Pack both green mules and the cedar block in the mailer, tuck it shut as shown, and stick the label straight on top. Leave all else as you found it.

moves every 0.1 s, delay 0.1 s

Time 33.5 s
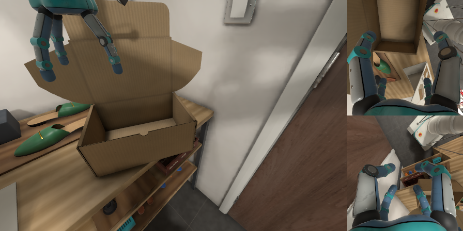C536 R562507273499600500409499540052t500467623i533500623m500533623r467500623e623469236 L455515315498600500594502465126t500570623i570500623m500429623r430500623e388439305 E524536

L453476502500495502500
L453478504501495502500
L452478506501494502500
L452481508501494502500
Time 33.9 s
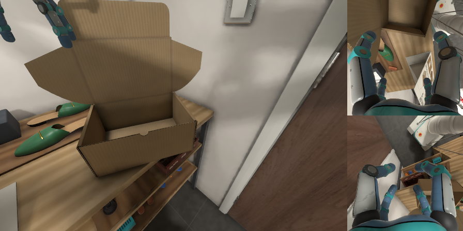C536 R562507273499600500409499540052t500467623i533500623m500533623r467500623e623469236 L434504316496600501596504473126t500570623i570500623m500429623r430500623e370441287 E524536

L452484511501494501500
L452488514501494502500
L452492518501494502500
L455499524502494502500e494509489
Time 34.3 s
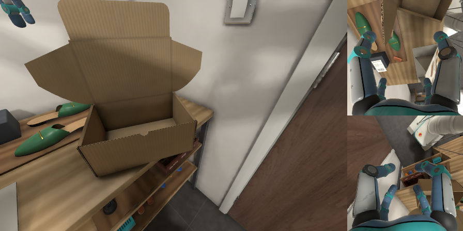C536 R562507273500600500409499540052t500467623i533500623m500533623r467500623e623469237 L413498321495600501598506482126t500570623i570500623m500429623r430500623e362446273 E524536

L459506529503494501500e497506496
L464513533503495501500
L468519534502495502500
L473524535503494502500
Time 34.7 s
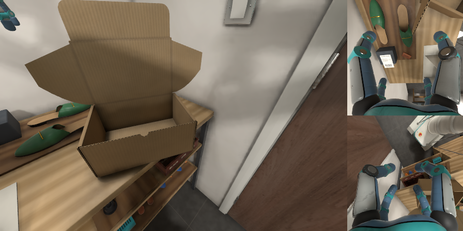C536 R562507273500600500409499540052t500467623i533500623m500533623r467500623e623470236 L397500331494600504599507490126t500570623i570500623m500429623r430500623e360448270 E524536

L476527536503494501500
L479530535503495501500
L482532534503496501500
L484535533
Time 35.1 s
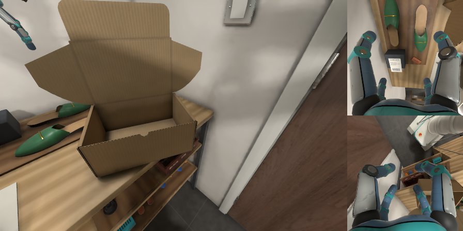C536 R562507273500600500409499540052t500467623i533500623m500533623r467500623e623470236 L384513349491599506600509499126t500570623i570500623m500429623r430500623e364446279 E524536

L485537531502500500500
L486540528
L488541526502500500500
L490543521e520517530
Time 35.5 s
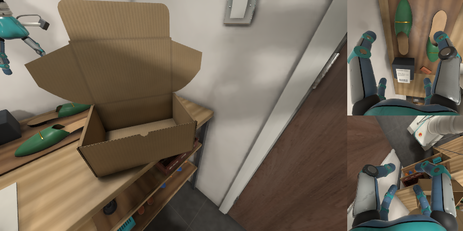C536 R562507273500600501409499540052t500467623i533500623m500533623r467500623e623470236 L376529363490599508599510501126t500570623i570500623m500429623r430500623e372448293 E524536

L493543516e519520526
L496536509e514519519
L497527503
L499513500
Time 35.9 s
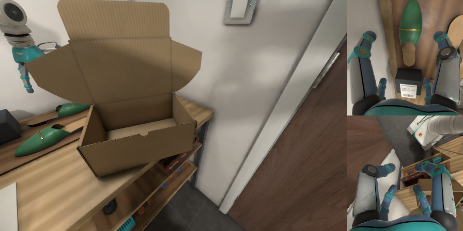C536 R562507273500600500409499540052t500467623i533500623m500533623r467500623e623469236 L373547370490599509599510501126t500570623i570500623m500429623r430500623e380456304 E524536

L500503500
hold
hold
L501511500t500499500i498500501m500501500r501500500
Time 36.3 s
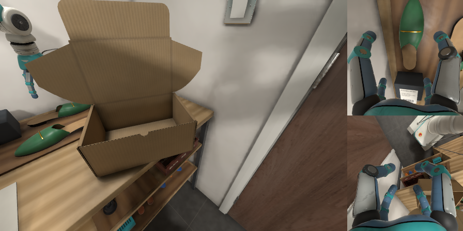C536 R562507273500600500409499540052t500467623i533500623m500533623r467500623e623470236 L373551371490599509599510501126t500570623i570500623m500429623r430500623e381459306 E524536

L502524502t500495501i492500502m500507502r507500502
L502532503t500498500i498500500m500502500r502500500
L502535503501500499500t500495501i492500502m500507502r508500502
L502533502t500501499i502500499m500499499r498500499
